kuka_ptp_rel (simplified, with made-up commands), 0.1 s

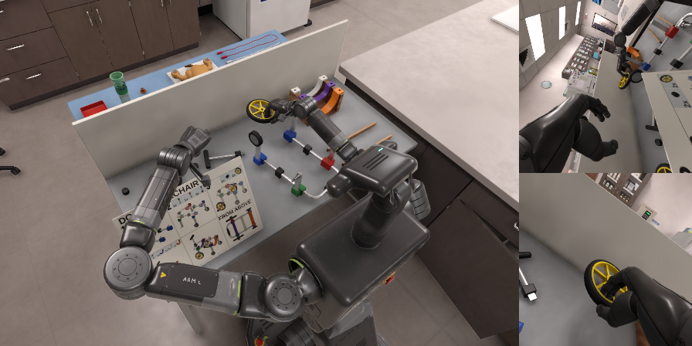R joints 47 26 -21 69 35 -56 6, 682 -279 153, 26 12 -96, 96 7 27, 11, tips 15 33 124, 23 59 125, 6 58 126, -10 41 57, -22 41 51. L joints 104 51 -98 100 95 -30 -30, 568 127 341, 56 -10 -82, -25 93 -29, 43, tips 15 -18 124, 24 -75 125, 7 -76 126, -10 -40 66, -21 -39 60. Torso joints 389. Base. Camera -118 404 1179, 46 -37 -81, -59 -81 3

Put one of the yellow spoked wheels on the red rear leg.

R: PTP_REL {A1 -0.89, A2 1.68, A3 1.33, A4 3.13, A5 2.99, A6 0.85, A7 0.38}
R: GRIP(0.0)
L: PTP_REL {A1 -0.03, A2 0.00, A3 -0.03, A4 0.01, A5 -0.04, A6 0.05, A7 0.02}
L: GRIP(43.1)
